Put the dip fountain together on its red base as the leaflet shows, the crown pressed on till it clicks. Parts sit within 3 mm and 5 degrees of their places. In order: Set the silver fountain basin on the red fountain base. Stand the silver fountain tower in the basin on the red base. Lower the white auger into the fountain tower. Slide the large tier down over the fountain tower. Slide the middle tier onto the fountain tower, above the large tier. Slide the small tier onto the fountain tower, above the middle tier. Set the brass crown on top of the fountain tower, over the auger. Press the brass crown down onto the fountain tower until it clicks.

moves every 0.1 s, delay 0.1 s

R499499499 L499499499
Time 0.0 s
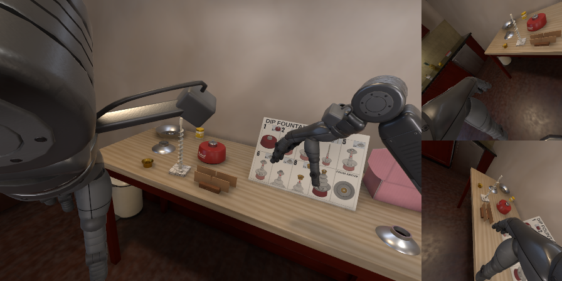C522 R556552356500600500445500583096t515488623i521606624m504606625r487607622l472604602e616556304 L469545294500600500555500417096t515512623i521394624m504394625r487393622l472396602e413502235 E467515

R500497499 L500497498
R500492498e501494498 L500492498e501498503
R500485497501500500500e502486496 L500486498501500500500e501494503
R500479497e504478494 L500481497e502488502
R500476498e505470492 L500477497e503484500
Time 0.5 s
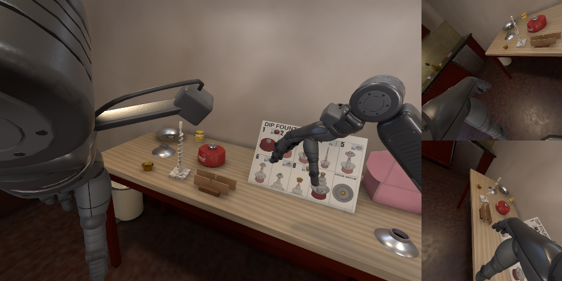C521 R554553358500600500444500583096t515488623i521606624m504606625r487607622l472604602e616555305 L467545296500600500555500417096t515512623i521394624m504394625r487393622l472396602e412504237 E467515

R500471499e506462489 L500472498e504481499
R499473499e506463490 L500474499e504481499
R499474499e505465490 L499475499e504480498
R499478499e505470491 L499478500e503481498
R499479500e504471492 L499480500e503482499
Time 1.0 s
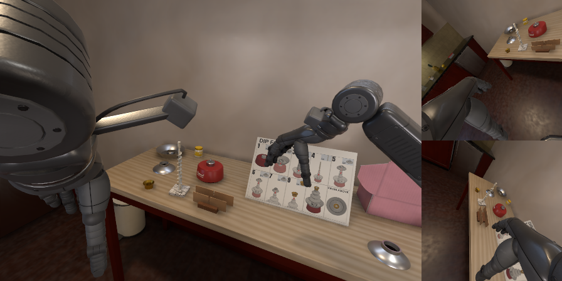C518 R550553364500600500444500583096t515488623i521606624m504606625r487607622l472604602e615549306 L464545302500600500556500417096t515512623i521394624m504394625r487393622l472396602e409508242 E467515

R499478500e504469492 L499479500e503481499
R498477500e504468492 L499478499e503480499
R498477499e503468493 L499477499e503480499
R499479500e503471494 L498479499e503480499
R499479500e502473495 L498479500e503480499
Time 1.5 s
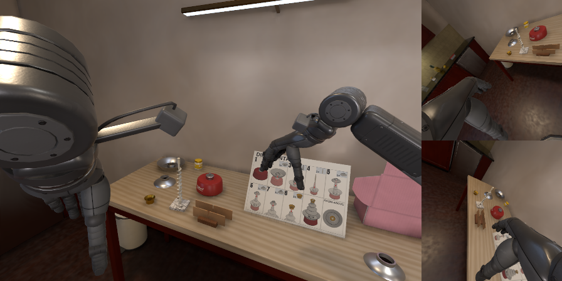C516 R547554368500600500444500583096t515488623i521606624m504606625r487607622l472604602e613544306 L461546306500600500556500417096t515512623i521394624m504394625r487393622l472396602e407511245 E467515

R498479500e502473496 L499480500e502481500
R498477500e501471496 L499478500e503480501
R499477500e501471496 L499477500e502479500
R499478500e501473497 L498478500e502480501
R498478500500500500500e501474498 L498479500e502481501
